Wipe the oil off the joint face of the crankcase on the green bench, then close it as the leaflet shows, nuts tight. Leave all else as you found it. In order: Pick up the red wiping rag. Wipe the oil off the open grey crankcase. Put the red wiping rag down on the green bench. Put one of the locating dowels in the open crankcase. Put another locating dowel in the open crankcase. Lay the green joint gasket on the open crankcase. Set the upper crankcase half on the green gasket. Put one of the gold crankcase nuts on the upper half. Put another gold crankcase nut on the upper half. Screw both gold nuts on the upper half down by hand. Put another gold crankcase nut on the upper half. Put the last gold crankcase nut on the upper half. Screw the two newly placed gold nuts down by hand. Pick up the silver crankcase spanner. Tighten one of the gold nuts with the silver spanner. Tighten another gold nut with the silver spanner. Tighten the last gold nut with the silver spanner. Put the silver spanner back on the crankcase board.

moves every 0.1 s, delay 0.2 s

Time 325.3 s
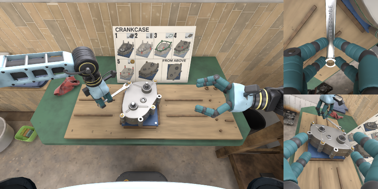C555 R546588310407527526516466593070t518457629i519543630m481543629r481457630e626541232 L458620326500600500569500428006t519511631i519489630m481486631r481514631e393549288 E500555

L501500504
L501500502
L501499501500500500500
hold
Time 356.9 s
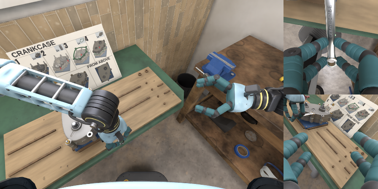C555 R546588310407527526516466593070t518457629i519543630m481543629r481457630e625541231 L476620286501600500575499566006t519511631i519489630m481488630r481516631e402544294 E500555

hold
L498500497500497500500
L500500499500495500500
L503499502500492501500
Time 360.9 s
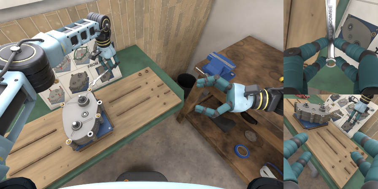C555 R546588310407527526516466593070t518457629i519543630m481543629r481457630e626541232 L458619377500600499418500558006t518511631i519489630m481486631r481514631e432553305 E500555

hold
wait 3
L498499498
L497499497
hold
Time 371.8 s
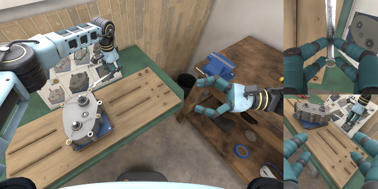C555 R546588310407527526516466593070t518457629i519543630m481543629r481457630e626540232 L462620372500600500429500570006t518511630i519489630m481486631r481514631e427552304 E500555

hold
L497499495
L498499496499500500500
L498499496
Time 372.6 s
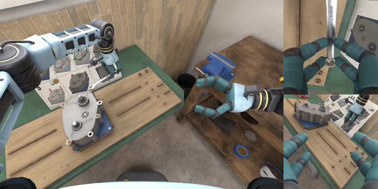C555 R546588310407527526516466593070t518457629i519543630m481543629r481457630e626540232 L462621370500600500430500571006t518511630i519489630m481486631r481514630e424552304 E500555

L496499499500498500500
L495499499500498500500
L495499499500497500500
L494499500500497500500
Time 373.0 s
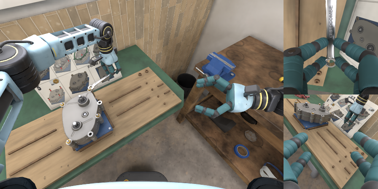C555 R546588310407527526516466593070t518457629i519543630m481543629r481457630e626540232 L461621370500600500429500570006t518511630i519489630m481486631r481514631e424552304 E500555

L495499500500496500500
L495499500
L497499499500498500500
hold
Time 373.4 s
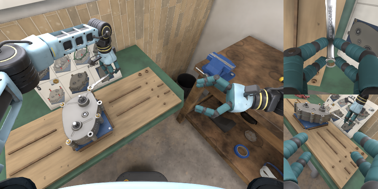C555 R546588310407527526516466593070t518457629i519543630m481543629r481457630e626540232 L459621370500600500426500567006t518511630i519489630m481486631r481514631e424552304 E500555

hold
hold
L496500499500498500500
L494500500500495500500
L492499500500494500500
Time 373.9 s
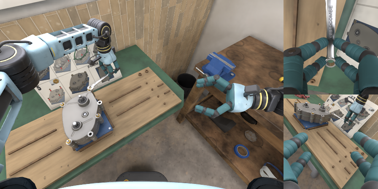C555 R546588310407527526516466593070t518457629i519543630m481543629r481457630e626540232 L459621371500600500425500566006t518511630i519489630m481486631r481514631e424552304 E500555

L493499498500495500500
L494499496500497500500
L496499495
L501499494500503500500
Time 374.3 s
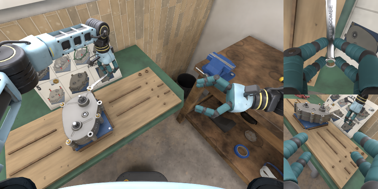C555 R546588310407527526516466593070t518457629i519543630m481543629r481457630e626540232 L457621371500600500421500562006t518511630i519489630m481486631r481514631e422552303 E500555

L506499491500508500500
L511499486500515500500
L514499482500519500500
L516499479500522500500
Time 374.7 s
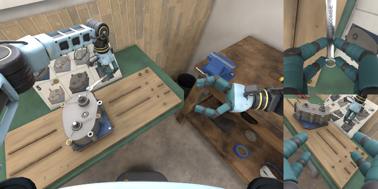C555 R546588310407527526516466593070t518457629i519543630m481543629r481457630e626540232 L458621369500600500424500565006t518511630i519489630m481486631r481514631e420552303 E500555

L515499478500522500500
L514499476500522500500e493495499
L512500475499523500500e494495498
L510500475499523500500
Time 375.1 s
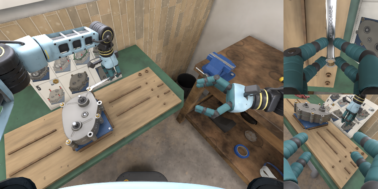C555 R546588310407527526516466593070t518457629i519543630m481543629r481457630e625540232 L464620362500600501446499584006t518511630i519489630m481486631r481514631e418550302 E500555

L509499474499523500500
L507499473499522500500
L506499472499522500500
L504500471499523500500
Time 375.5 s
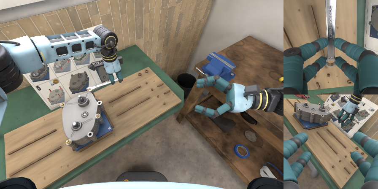C555 R546588310407527526516466593070t518457629i519543630m481543629r481457630e625540232 L468621355500600500467500594006t518511630i519489630m481486631r481514631e414549301 E500555

L502500471499523500500
L500500471500523500500t501476487i499536475r499460472
L499499471500523500500
L497499471499523500500
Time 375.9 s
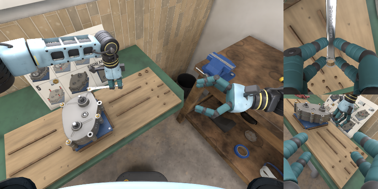C555 R546588310407527526516466593070t518457629i519543630m481543629r481457630e625540232 L470621346500600500493500600006t518511630i519489630m481486631r481514631e410548299 E500555

L495499471499523500500
L493500471499522500500
L491500471499522500500
L489500471499523500500
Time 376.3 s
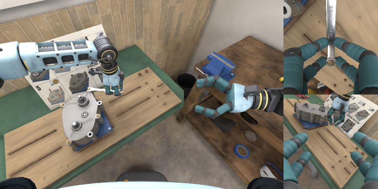C555 R546588310407527526516466593070t518457629i519543630m481543629r481457630e625540232 L469620338500600501520499598006t519511631i519489630m481487630r481514631e405548296 E500555

L488500472499522500500
L488500476499520500500i499535475m499538473r499460471
L489500480499516501500
L491500486499511501500
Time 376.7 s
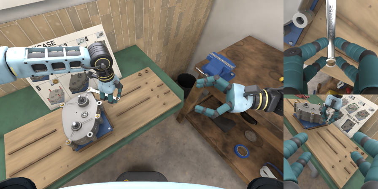C555 R546588310407527526516466593070t518457629i519543630m481543629r481457630e625540232 L466621329501600501544499590006t519511631i519489630m481487630r481515631e400548292 E500555

L494500491
hold
hold
hold
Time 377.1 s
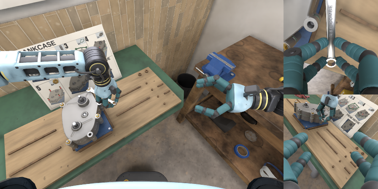C555 R546588310407527526516466593070t518457629i519543630m481543629r481457630e625540232 L465621326500600500555500584006t519511631i519489630m481487630r481515631e398547291 E500555

L496500494500502500500
L494500492500504500500e498497498
L492500489500508500500
L490500487499510500500
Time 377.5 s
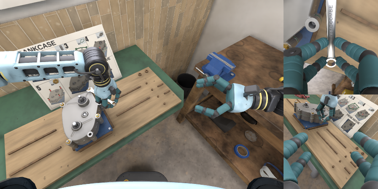C555 R546588310407527526516466593070t518457629i519543630m481543629r481457630e625540232 L464621325501600500557499582006t519511631i519489630m481487630r481515631e397547291 E500555

L489499486499511501500
L488500485499512501500t500475486i499535475m499537474
L487500486500512501500
L487500486500512500500
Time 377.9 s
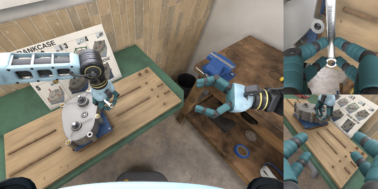C555 R546588310407527526516466593070t518457629i519543630m481543629r481457630e625540232 L462620322500600500566500575006t519511631i519489630m481487630r481515631e395546289 E500555

L488500487499510500500
L487500487499509501500t499473483i500535474m500535475r500458472
hold
hold
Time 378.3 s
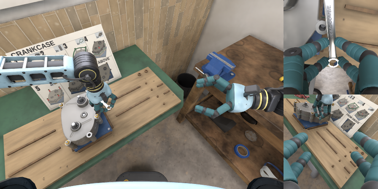C555 R546588310407527526516466593070t518457629i519543630m481543629r481457630e624540231 L459620319501600501575498566006t519513631i519491630m481492629r481520632e390546285 E500555

hold
Lt500470483i500523483m500529478r500452470
hold
hold
L493501491498499501500
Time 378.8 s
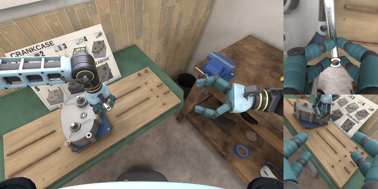C555 R545588309407527526516466593070t518457629i519543630m481543629r481457630e624540230 L459620319501600502576498564000t519515631i519500625m481494628r481522633e390546284 E500555

L495502493498497501500
L497502495498494501500
L499501497498492501500
L501501499498490501500
L503501501498490501500
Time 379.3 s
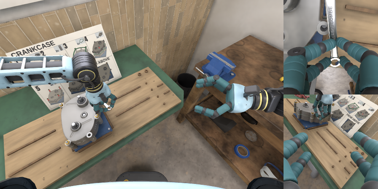C555 R546588309407527526516466593070t518457629i519543630m481543629r481457630e625540231 L460620320501600501573498568000t519515631i519500625m481493629r481521633e392546286 E500555

L503501502499491501500m500532476r500455470
L503501503499492500500t500477489i500518487m500527483r500465481
Lt500492497i500507496m500511495r500488496
Lt500502500i500500499m500501499r500503500
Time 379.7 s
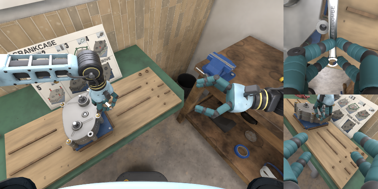C555 R546588310407527526516466593070t518457629i519543630m481543629r481457630e626540232 L462620322500600501566500575000t519513630i519499626m481489630r481517632e395547289 E500555

hold
Lt500501500m500502499
Li500501500
hold
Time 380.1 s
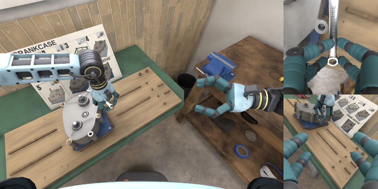C555 R546588310407527526516466593070t518457629i519543630m481543629r481457630e626540233 L462621323500600500564500577003t518517631i519497626m481488630r481521633e396547290 E500555

Lm500502499
Li500502499m500503499
hold
Lt500498500
L500500500m500503499
Li500502498
Lt500497499i500503498m500503499
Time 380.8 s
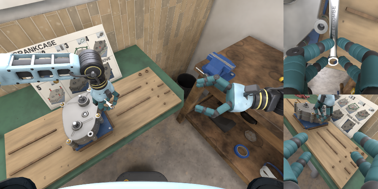C555 R546588310407527526516466593070t518457629i519543630m481543629r481457630e626540233 L462621323500600500564500577003t518517631i519498626m481488629r481521633e396547290 E500555

Lm500503499r500498499
hold
Lm500504499
L499499498i500504498r500497500
L498499498500501500500
L498499497500502500500t501502499i500499498m500499499r500502499
Lt501503499m500498499r500503499
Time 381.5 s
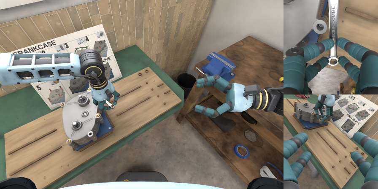C555 R546588310407527526516466593070t518457629i519543630m481543629r481457630e626540233 L462621323500600500564500577003t518516631i519498626m481489629r481521632e396547290 E500555

L498499497501502500500i500498498m500497499r500504499
L498500497501502500500t500502500i500494501m500496500r500502500
L497500497500502500500i500489505m500495502r500498500
L498500497500502500500t499500501i500488506m500495502r500496500
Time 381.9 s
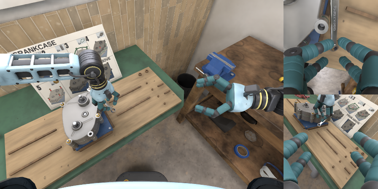C555 R546588310407527526516466593070t518457629i519543630m481543629r481457630e626540233 L462621322500600500566500575006t519519630i519496624m481487629r481524632e395547289 E500555

L498500498i500489505m500496502
L499500498500501500500m500497501r500497499
Li500495502
Li500497501
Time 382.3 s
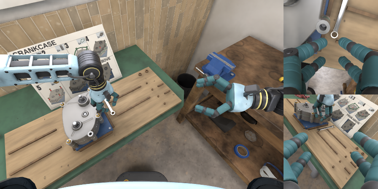C555 R546588310407527526516466593070t518457629i519543630m481543629r481457630e626540233 L462621322500600500567500574019t519519631i519484630m481482631r481521632e395547289 E500555

L499499499
hold
L501496500t500501500i500499500m500499500
L504492502
L509485505500501500500
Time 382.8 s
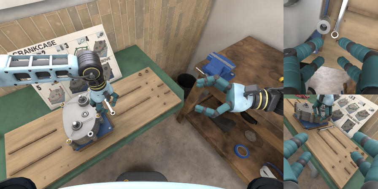C555 R546588310407527526516466593070t518457629i519543630m481543629r481457630e626540233 L461621322500600500567500574022t518519631i519481631m481481631r481519631e395547289 E500555

L512480507500503500500
L512480506500509500500
L508486504500516500500e509492506
L504493500500526500500
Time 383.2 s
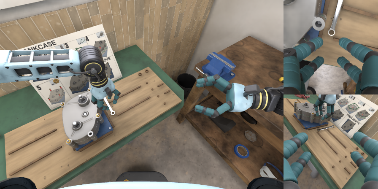C555 R546588310407527526516466593070t518457629i519543630m481543629r481457630e626540233 L465616324500600500569500572024t518520631i519480631m481480631r481519631e398545291 E500555

L501498498500535500500
L500500497500541500500
L500500497500544500500
L500500497500545500500
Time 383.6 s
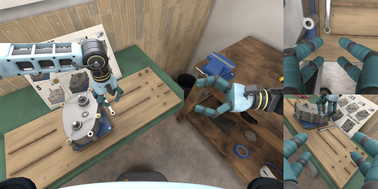C555 R546588310407527526516466593070t518457629i519543630m481543629r481457630e626540233 L466613324500600500588500547024t518520631i519480631m481480631r481520631e399544292 E500555

L501500497500546499500
L501500497500546499500e500499500
L500500497500546499500
L500500498501546500500
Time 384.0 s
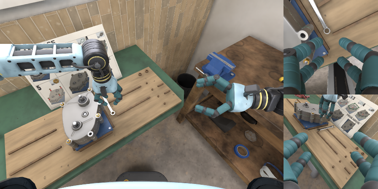C555 R546588310407527526516466593070t518457629i519543630m481543629r481457630e626540233 L467613324500600500600500495024t518520631i519480631m481480631r481520631e399544292 E500555

L500501497501546500500
L500501497500546500500
L500500497500546500500
L500500498500546500500
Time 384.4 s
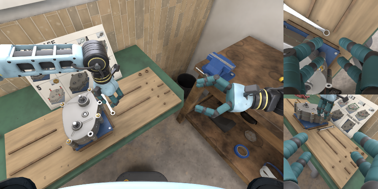C555 R546588310407527526516466593070t518457629i519543630m481543629r481457630e626540233 L467614323500600500583500444024t518520631i519480631m481480631r481520631e399545292 E500555

L501500498500546500500e501499501
L501500497500546500500
L501500497500546500500
L500500497500546500500
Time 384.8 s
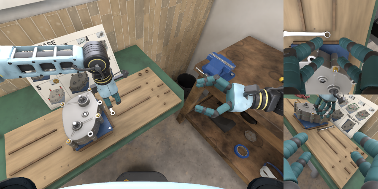C555 R546588310407527526516466593070t518457629i519543630m481543629r481457630e626540233 L468614323500600500541500409024t518520631i519480631m481480631r481520631e399545292 E500555

L500500497500546500500
L500500497500546500500
L500500497500546500500e500499500
L500500497500545500500
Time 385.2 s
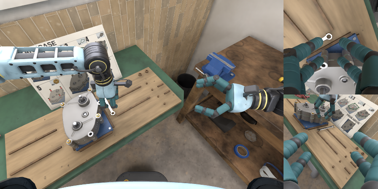C555 R546588310407527526516466593070t518457629i519543630m481543629r481457630e626541233 L468614322500600500481500402024t518520631i519480631m481480631r481520631e399546292 E500555

L500500498500543500500
L500500498500537500500
L500501498500529500500
L499506497500519500500
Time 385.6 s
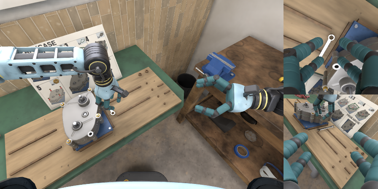C555 R546588310407527526516466593070t518457629i519543630m481543629r481457630e626540233 L468614321500600501435500424024t518520631i519480631m481480631r481520631e399545292 E500555

L496515496500510500500
L495525496
L496533497e502512502
L498537498500500500500e504513503
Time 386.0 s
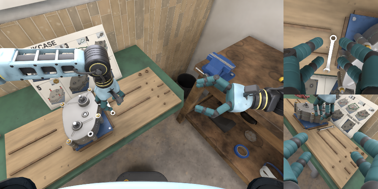C555 R546588310407527526516466593070t518457629i519543630m481543629r481457630e626540233 L468617321500600501423500436024t518520631i519480631m481480631r481520631e398547292 E500555

L499540499e505513504
L499537499e506514504
L499530499e505513503
L499520498
